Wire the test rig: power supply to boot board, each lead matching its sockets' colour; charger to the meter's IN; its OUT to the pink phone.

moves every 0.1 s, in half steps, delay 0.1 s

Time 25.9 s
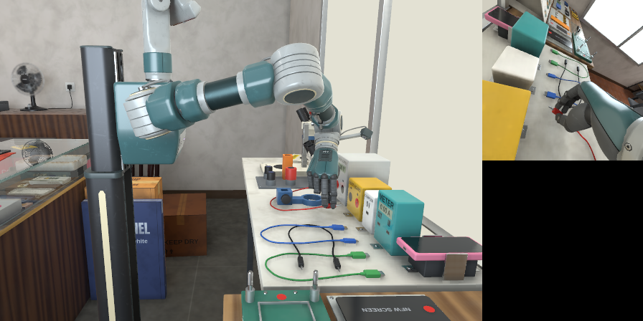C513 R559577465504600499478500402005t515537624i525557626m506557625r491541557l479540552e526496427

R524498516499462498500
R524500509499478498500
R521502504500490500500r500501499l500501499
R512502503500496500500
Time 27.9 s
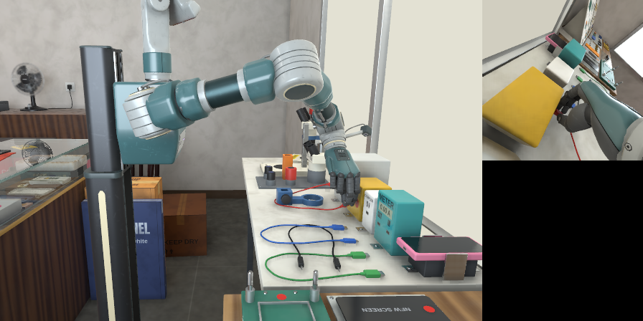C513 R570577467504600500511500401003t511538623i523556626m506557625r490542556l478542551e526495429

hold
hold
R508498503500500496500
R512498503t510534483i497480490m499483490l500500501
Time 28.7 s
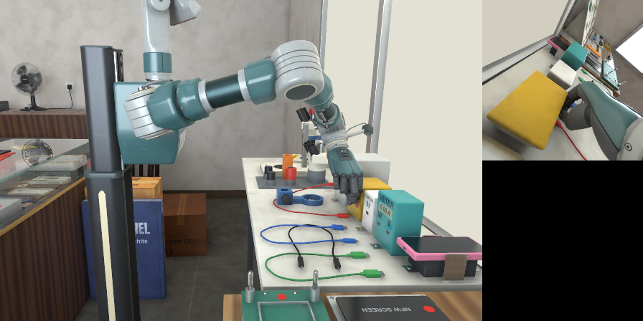C513 R572577468509600501511500401000t513547621i522548622m507554624r490543556l478542551e527495430

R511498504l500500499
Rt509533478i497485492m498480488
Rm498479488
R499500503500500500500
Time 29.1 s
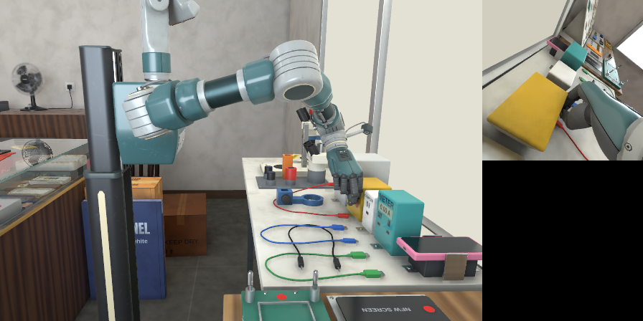C513 R573577468511599501510500401000t512549620i521546622m506555624r490543556l478542551e527495430

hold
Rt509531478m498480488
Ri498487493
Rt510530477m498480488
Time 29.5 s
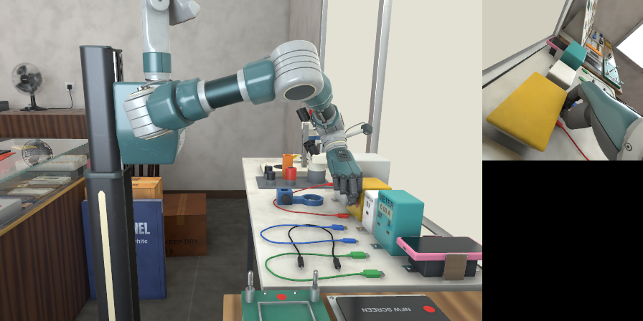C513 R573577468511599501510500401000t512550620i521546622m507555625r490543556l478542550e527495430

R497498503t509528480i499488494m497482489l500500501
R483500501t507513490i502498498m497491494r500499502l500500502
R465502500499504503500t505488500i505513503m498506500r500499504l501497504
R448506505499518507500t504474503i505520505m499515503r500498509l501498505
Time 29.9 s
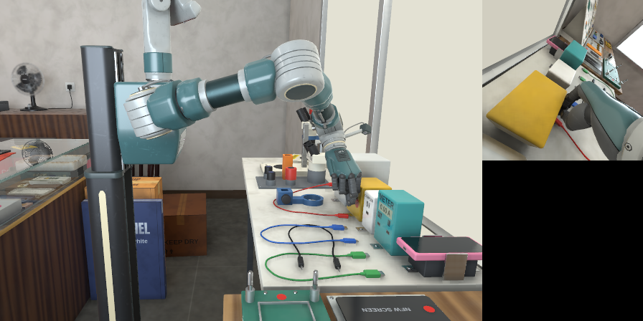C513 R570578468510599501510500400000t512548618i522547622m505556624r490542558l478541553e526495429

R444510511500530509500t503474504i506521505m500516503
R451512513500532509500t500483503i502513502m500510502l500500502
R463510510500526509500t500495501m500502500l500500502
R475506507501518506500t500500501i499502499r500500501
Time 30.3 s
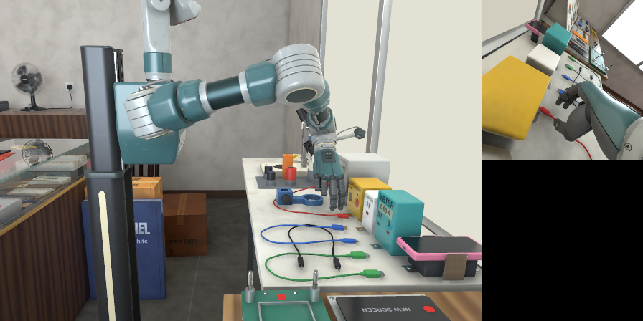C513 R560580470504600499489499401030t515524622i526568627m505570627r490541565l478540557e527497431

R485504505500512504500t500501501i499500499m501499499l500500502
R493500503t500501501i499500500m501499499
Rt500501501i499499500
Rm500499500l501500501
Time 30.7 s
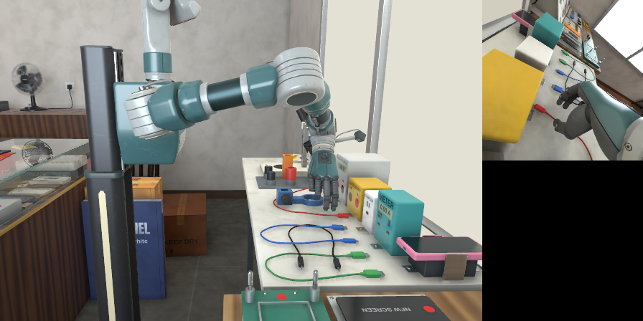C513 R558580470502600498484499401029t515525624i525568626m506569626r490541566l478540559e528498431

Rm500499500
Ri499500500
Rt500501500i499500499m500499499
hold
Rt500501501
R500500500
R511504500502502499500
R525506498
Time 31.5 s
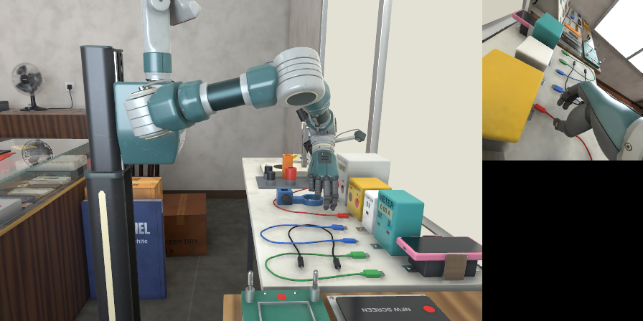C513 R559580470502600499484499401026t515526625i524568625m506567625r490541566l479540559e528498431

R537508499501504497500
R539512498499504498500
R528518499
R517518499
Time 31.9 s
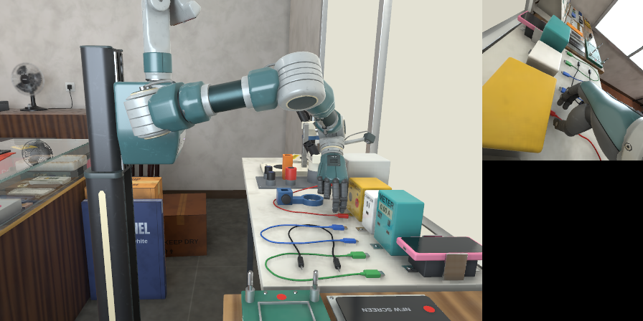C513 R566583469503600499481500402026t515526625i524568625m506567625r490541566l479540559e529501433

R506510499
hold
hold
hold
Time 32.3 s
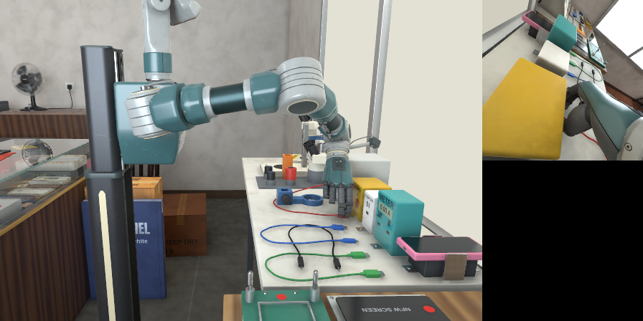C513 R568585469503600499481500402026t515526625i524568625m506567625r490541566l479540559e529502434

hold
R499504503
R499508503
R496510502
R496508502
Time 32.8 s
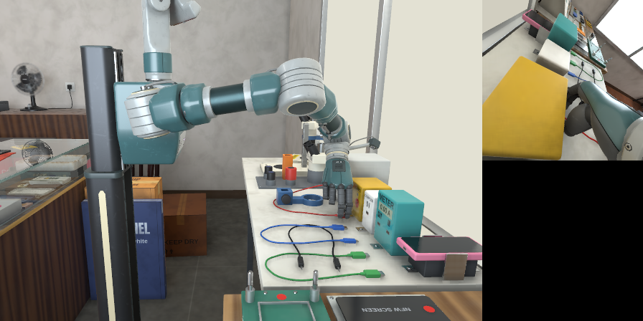C513 R568586469503600499481500402026t515526625i524568625m506567625r490541566l479540559e530503434

R498510501
R499508503
R498498501
hold
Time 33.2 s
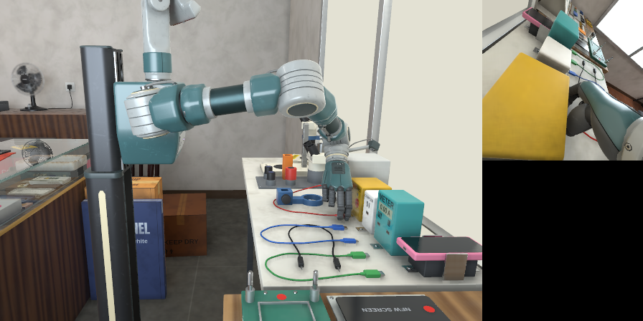C513 R568587469503600499481500402026t515527625i524568625m506568625r490541566l479540559e530504434

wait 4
R498500501
R498502501t500504499i500499500m500498500
Rt500506499i500496500m500496500
R499502503t500506500
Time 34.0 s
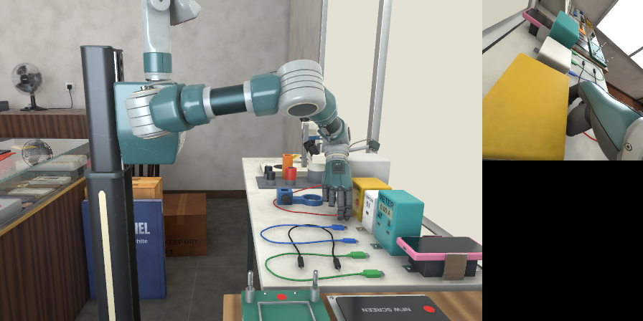C513 R568587469503600499481500402024t515528624i524567625m506567625r490541566l479540559e530504434

Ri500496500m500496500
Rt500503500i500496500m500496500
Rt500504500i500496500m500496500
Rt500504500i500496500m500496500
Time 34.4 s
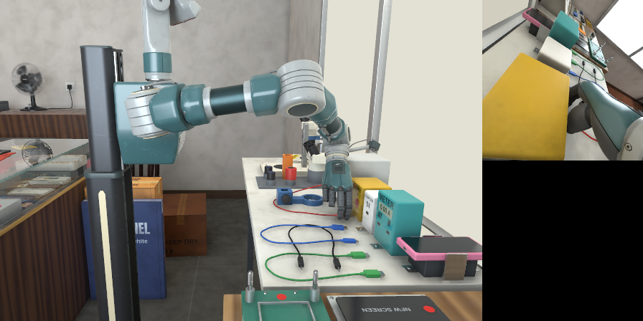C513 R568587469503600499481500402014t515533624i524562625m506562625r490541566l479540559e530504434

Rt500504500i500496500m500496500
Rt500505499i500496500m500496500
Rt500501499i500496500m500496500
Rt500507498i499498499m500499499
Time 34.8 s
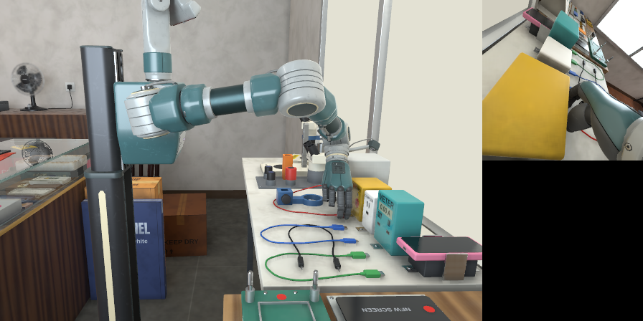C513 R568587469503600499482500402008t515534625i524558625m506558625r490541566l479540559e530504434

Rt502517494i498495497m500495497r500500498l500500498
Rt503526490i498491496m500492495r500500497
Rt503526489i498489496m499490495l500500497
R496500500t503524490m499489495r500500497
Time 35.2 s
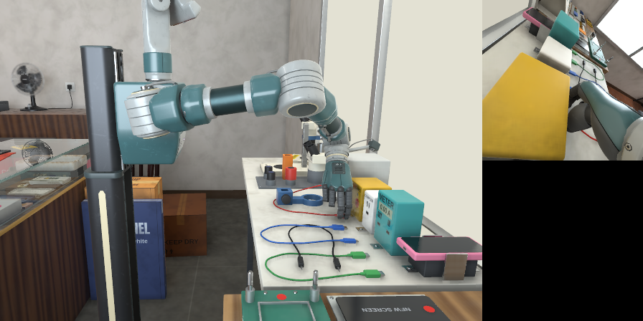C513 R568587469503600499481500402006t515537624i524558625m507558624r490541564l479540557e530504434

R494496501r500500497l501501498
R489486500500498500500l501501498
R484468498500490500500r500500497l500501498
R479452496499480498500
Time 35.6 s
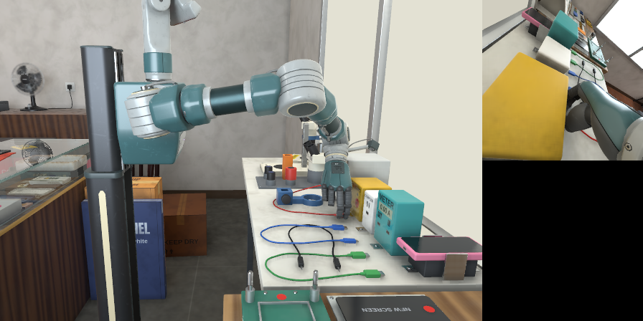C513 R566585469503600499483500401005t515537624i524558625m506557625r490541561l479541555e529501432

R484456494499476498500r500500497l500500498
R494470496499476498500
R502484499500482500500r499501498l500501498
R504490500500488500500
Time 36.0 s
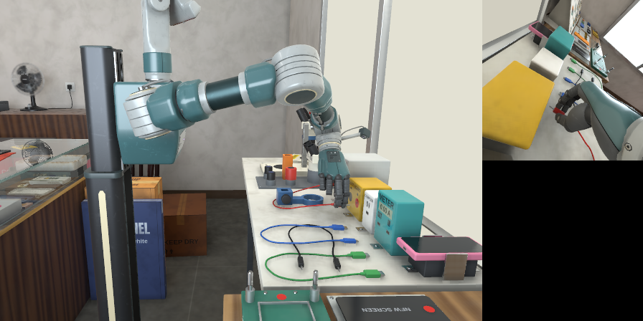C513 R564578468504600500499500400005t515537624i524558625m506557625r491541558l479541552e527496428

hold
Ri498488495r500501499l500500499
hold
hold
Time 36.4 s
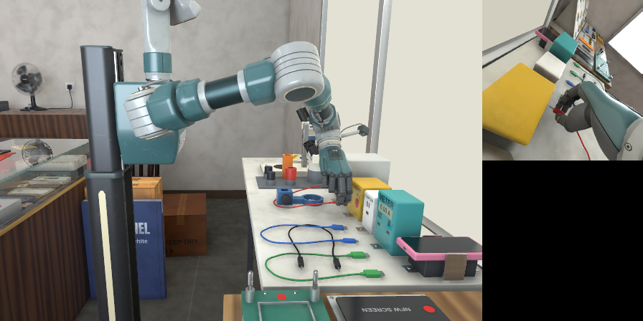C513 R565577468504600500503500400005t515537624i524558625m506557625r490542557l478542551e526496428

hold
R505500502500498500500
R512500503500494500500
R514500503
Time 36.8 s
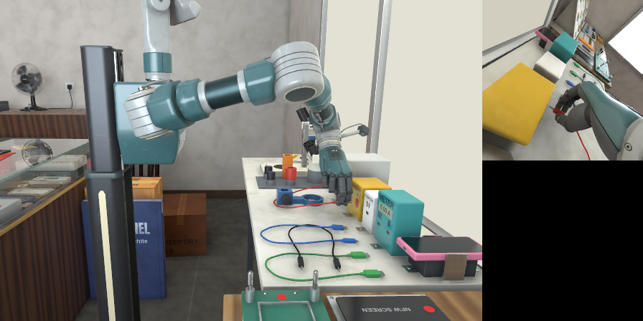C513 R567577468504600500504500400005t515537624i524557625m506557625r490542556l478542551e527496428

R510500502
R508498503
R508498503499500498500
R508498503
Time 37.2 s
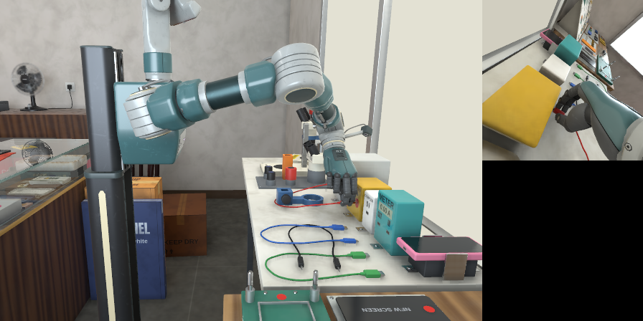C513 R569577468504600500505500400005t515537624i524557625m506557625r490542556l478542551e527496429

R505500502
R505498502
R506498504
hold
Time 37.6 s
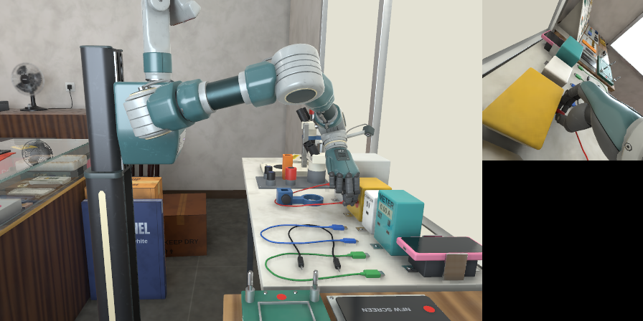C513 R570577468504600500505500400005t515537624i524558625m506557624r490542556l478542551e527497430

hold
hold
R503498503t503528487i497486494m499487493r500501500
R508498503500500496500t506541477i496479490m499481489
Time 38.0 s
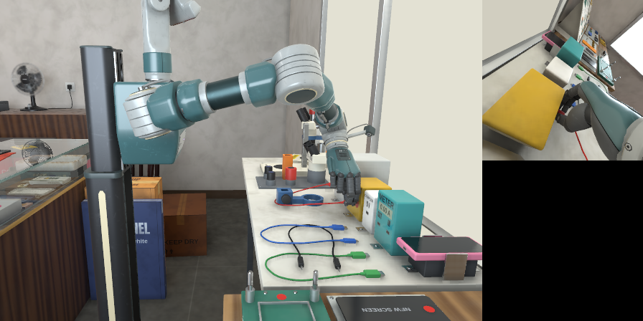C513 R571577468504600500505500400005t515537624i524558625m506557624r490542556l478542551e527497430

R511498504499500494500t506542475i496478489m498480488
R511498504501500493500i497477489
R512498503501500493500i499476488m500479488
R515498504501498493500
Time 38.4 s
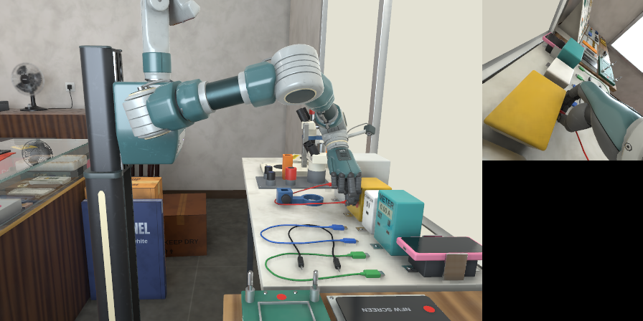C513 R572577468508600500505500400004t514538624i523558625m507557624r490543556l478542551e527497430

R516498506499498494500i496477489
R517498508
R520498506
R520498506t509542473i498477489m499479488
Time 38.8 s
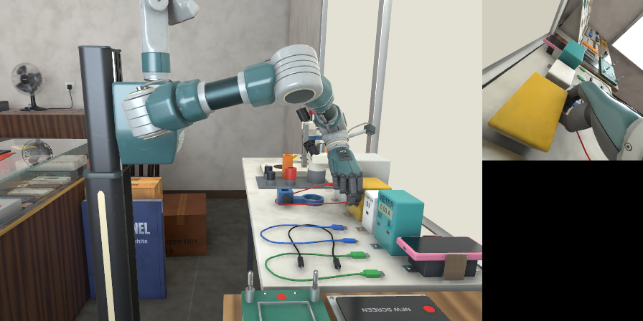C513 R573577468509600500505499400004t513538623i521558625m505558624r490543556l478542551e528497431

R520498506
hold
hold
hold
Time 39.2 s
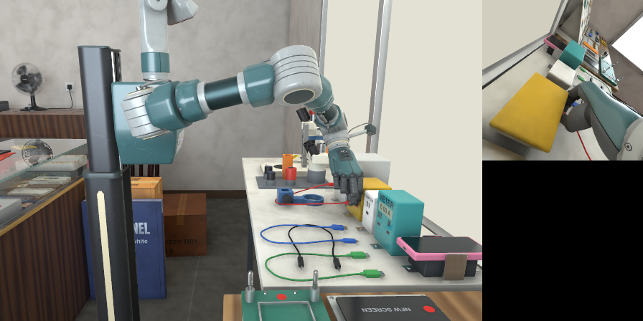C513 R573577468509600499505499400004t512539623i520558625m507558625r490543556l478542551e528497432

R506498504502500499500t506529486i500484493m499486493
R497498503503500501500t501507498i500496499m500496499
R497498503501498502500t500499500i500501500m500501500
R497498503t499499500i499501500
Rt500498499i499501499m500501499
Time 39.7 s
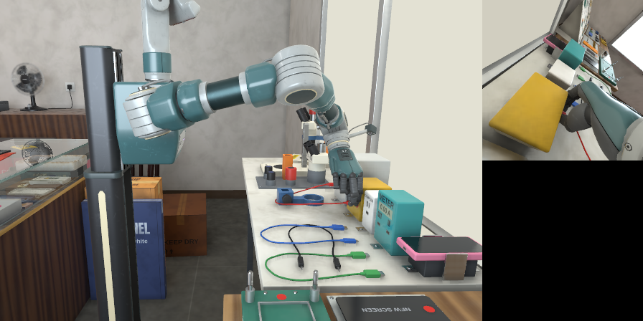C513 R573577468508600500505499400008t512537624i520560626m507560625r490543556l478542551e528497431

Rt500498499i500501499m500501499
Rt501491500i501506500m500506500r500499502l500499501
Rt502490501i502510500m500509500r500498504l501497503
Rt502492501i503511500m500506500r500499503l501498505
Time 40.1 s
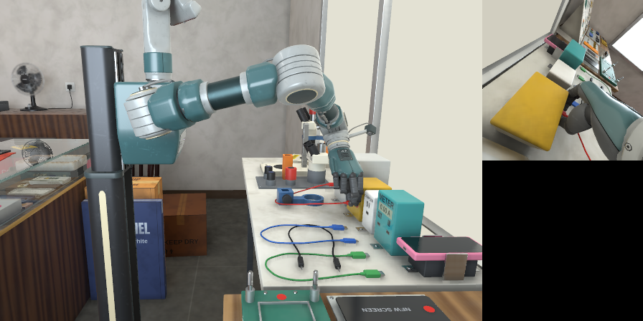C513 R573577469508600500506500400017t512532623i520564625m507564625r490542557l478541551e528497431

Rt502496501i504509500m500501500r500499507
R496490500l500500502
R489472500i503503500l500500502
R481462486500512500500r500500502
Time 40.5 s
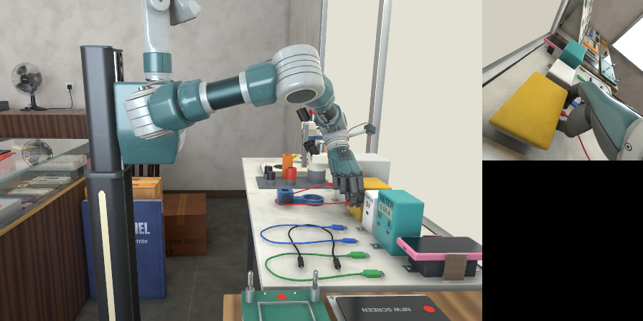C513 R572576469508600500505500400029t514526624i524573625m507568625r490541564l478539556e527495430

R472464462501534502500i501499500l500500502
R471478443501550502500i499495500
R472490436501556502500i499493500l500500502
R473500433501558502500e488504462
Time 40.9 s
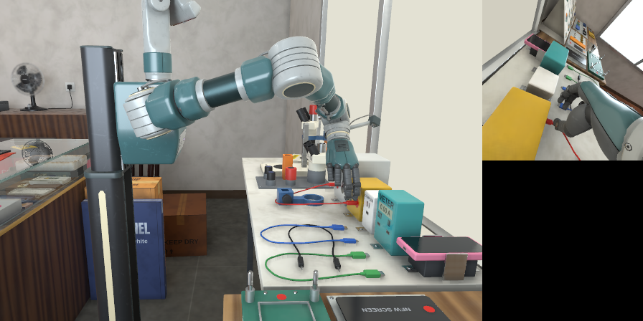C513 R567570460508600498480500402028t514526624i525572625m507567625r490541566l478539558e524494422

R473502433501558502500
R476500434501556502500l501500501
R474502435502556504500
R474504435501558502500
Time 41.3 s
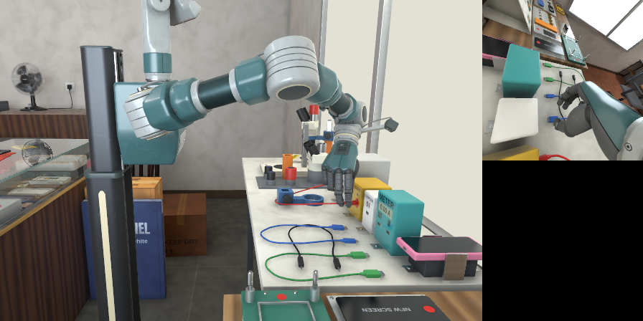C513 R562570446506600496443500418026t514526624i524567625m507567625r490541566l479539559e521495413

R476506434501558502500
R475508432501556502500
R475508432501556502500
R476508434503556501500
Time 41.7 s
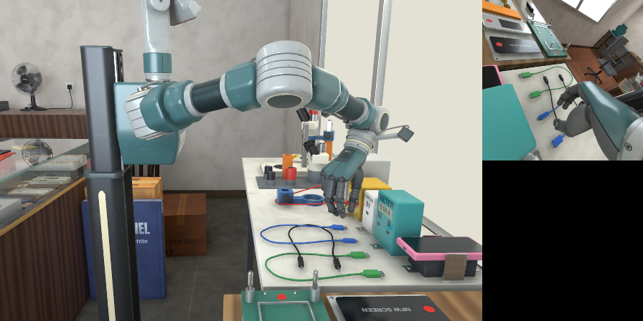C513 R557572431503600495414500448026t514526624i524567625m507567625r490541566l479539560e515499402

R476508434503558501500
R475510432503558501500e463512451
R474514431500556500500
R477520438500548500500
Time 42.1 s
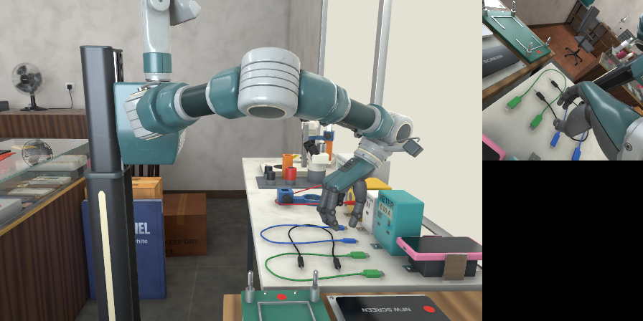C513 R552574417500600496401500488026t514526624i524567625m507567625r490541566l479539560e507501391

R480534450500534500500
R486536467500518500500
R490532482500508500500
R495518493
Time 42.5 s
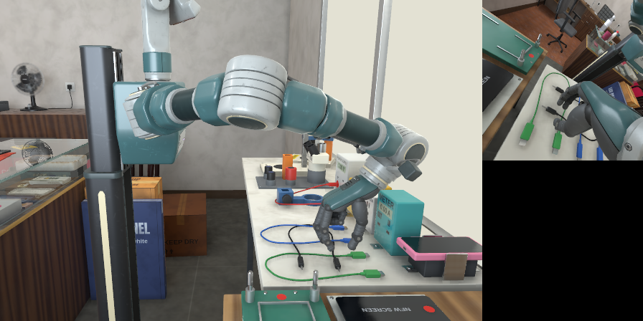C513 R548581408499600496400500509026t514526624i524567625m507567625r490541566l479539560e503505386

hold
R498500501
hold
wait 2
R494504501500494500500
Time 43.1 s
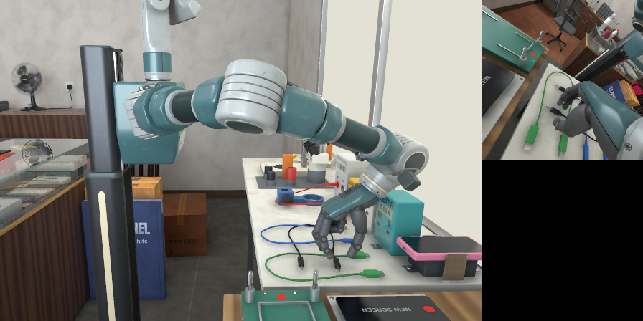C513 R548583407499600496400499510026t514526624i524567625m507567625r490541566l479539560e503506386

R489510500500490500500
R489516500
R494516501500496500500
R496512502
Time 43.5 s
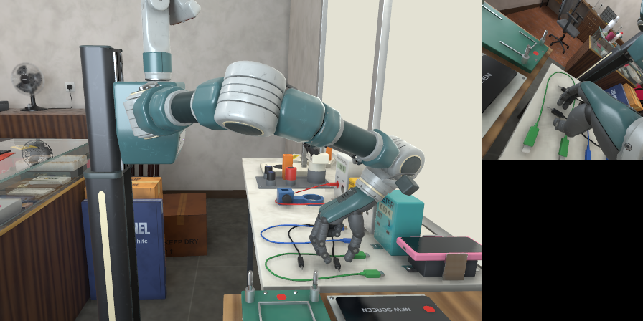C513 R547586407499600497400499505026t514526624i524567625m507567625r490541566l479539560e503507386

R498508501
hold
hold
hold
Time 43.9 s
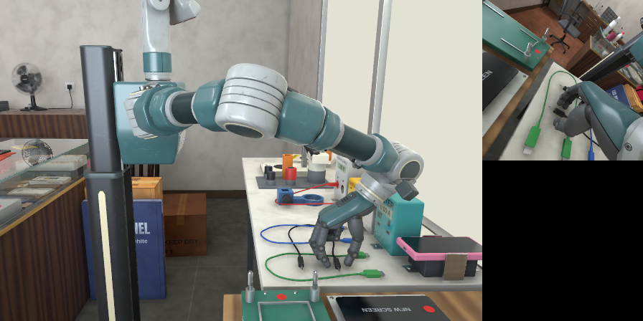C513 R547587406499600497400499504026t514526624i524567625m507567625r490541566l479539560e503508386

hold
R498502501t501503500i499499500m500498500
Rt501505500i499497500m500496500
Rm500496500
Rt500505500i500497501m500496501
Rt500505500i500497501m500496501
Rt500505500i500496500m500495500
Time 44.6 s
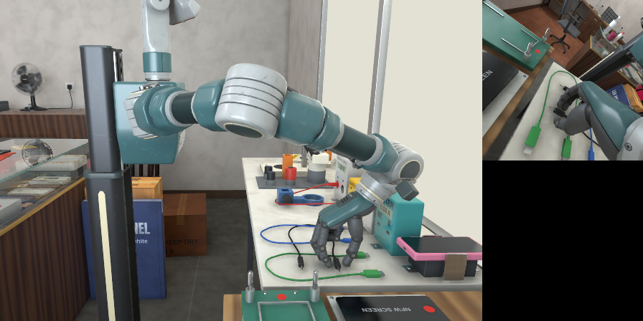C513 R547587406499600497400499504018t515530625i523564625m507563625r490541566l479539560e503508386

Rt500505500i500494500m500495500
Rt500505500i500494500m500495500
Rt500505500i500495500m500495500
Rt500502500m500499500
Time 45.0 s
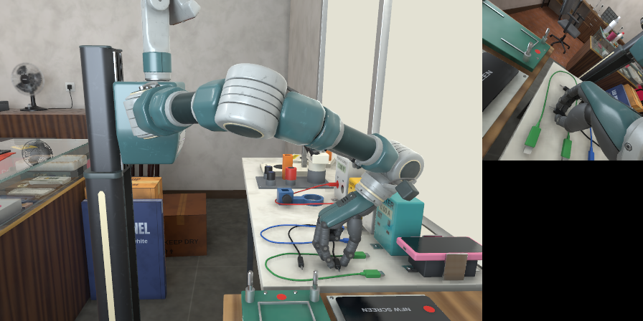C513 R547587406499600497400499504009t515535625i524559626m507558626r490541566l479539560e503508386

Rt501511496i499495498m499496498r500500499l500500499
Rt502521491i498491496m499492495r500500497l500500497
R496500502t503527488i498488495m499488494
R497492499r500500497l501500497
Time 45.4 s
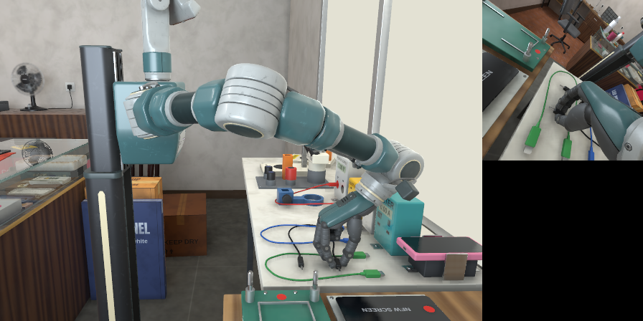C513 R547587406499600497400499504006t515537624i523557625m506557625r490541564l479539558e503508386

R497480493i498487495r500500497l501501497
R499458472496492495500
R500438450494482492500t503524490r500500497l500500498
R504432435493474490500m498487494r500500497l500500498
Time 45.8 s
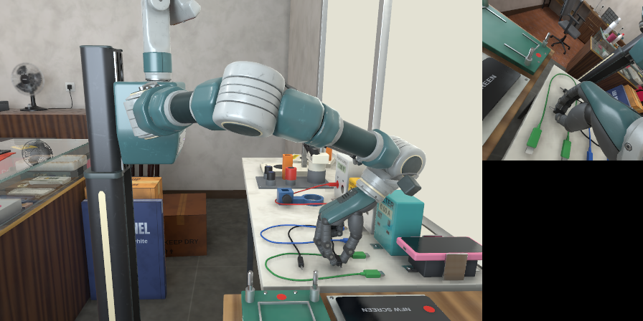C513 R547581402501600495400501500005t515537624i524557625m507557625r490541561l479540555e500505383

R505438428493470488500e468474481
R507442427493468488500
R505440428492466486500m500488494r499501498l500501498
R504432435492466486500
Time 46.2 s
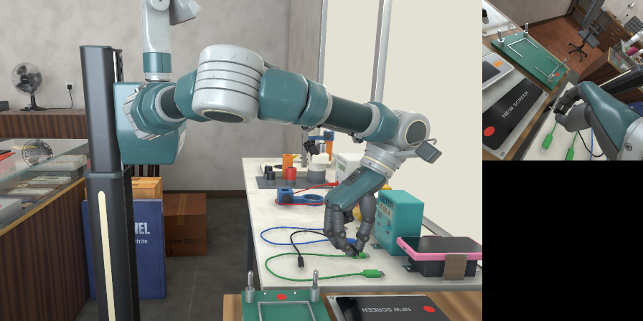C513 R549568387511599493403509479005t515537624i524557625m505557625r491540558l479540553e491500379

R502424445493466484500
R500414465495466483500
R496408480495466485500r500502499l500501500
R495404489497466484500
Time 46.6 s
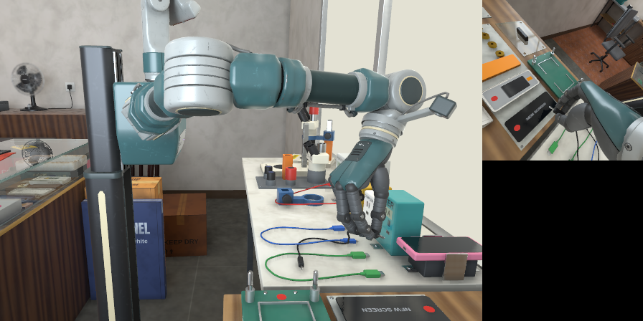C513 R550552377524597494413519455005t515537624i524557625m507557625r490541557l478541551e481498374

R496406491498466486500e461490486
R496414491498470486500e466484491
R497424493499474487500e471486493
R498436495501480488500e476488495
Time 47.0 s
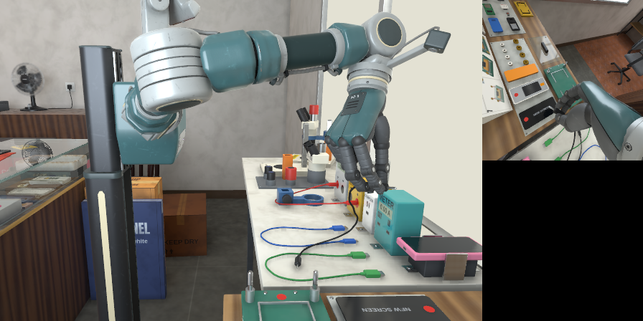C513 R551532374536593501429528435005t515537624i524557625m507557625r490543556l478542551e474495372

R498450496501484493500
R497472499500490496500
R498490501
R498498501
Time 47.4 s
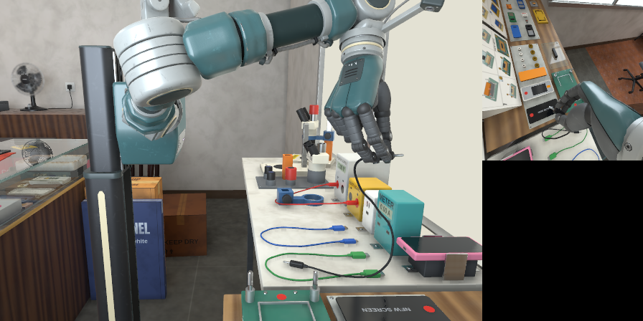C513 R551525374539592505436531430005t515537624i524557625m507557625r490543556l478542551e472494371

hold
hold
hold
hold
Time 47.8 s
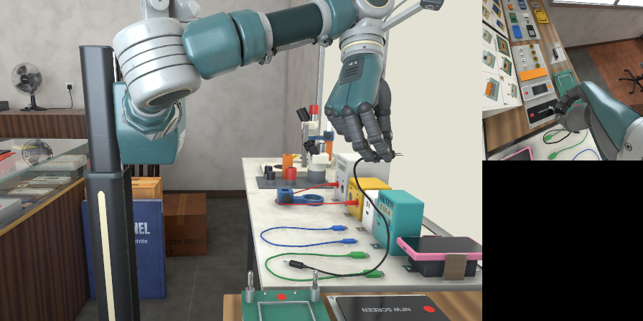C513 R551525373539592504436531430005t515537624i524557625m507557625r490543556l478542551e472494371

hold
R497500528500496500500
R495500554498490501500
R494500581497484503500
